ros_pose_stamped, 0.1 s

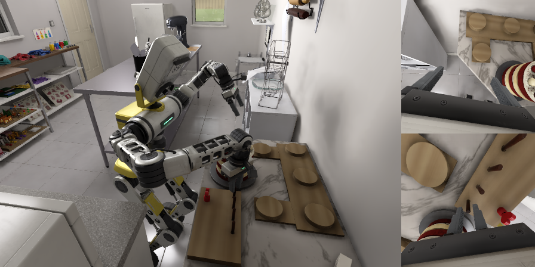R 483 -153 81, 0 0 -100, -50 -87 0, 22. L 374 261 198, 50 4 -87, 9 -100 0, 110. Base. Camera 602 -732 676, -35 77 -53, 91 41 0
right_pose: {position: {x: 0.4828, y: -0.1531, z: 0.0811}, orientation: {x: -0.966, y: 0.259, z: 0.001, w: 0.001}}
right_gripper: {position: 0.0224}
left_pose: {position: {x: 0.3737, y: 0.2608, z: 0.1981}, orientation: {x: -0.965, y: -0.043, z: -0.259, w: 0.012}}
left_gripper: {position: 0.1100}
base: {forward: 0.0000, left: 0.0000, turn_left: 0.000}

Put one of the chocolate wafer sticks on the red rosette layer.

right_pose: {position: {x: 0.4825, y: -0.1527, z: 0.0762}, orientation: {x: -0.966, y: 0.259, z: 0.000, w: 0.002}}
left_pose: {position: {x: 0.3737, y: 0.2609, z: 0.1982}, orientation: {x: -0.965, y: -0.043, z: -0.259, w: 0.012}}
